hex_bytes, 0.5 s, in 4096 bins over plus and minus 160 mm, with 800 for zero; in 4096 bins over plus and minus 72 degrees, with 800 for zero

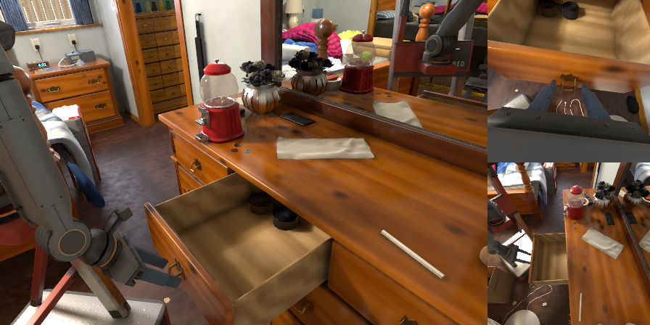R -211 607 547, 51 78 37, 59 0 -81, 65. Camera 1328, -2 49 87, 100 4 0

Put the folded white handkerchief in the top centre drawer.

AF47B04827DB6BC88C767
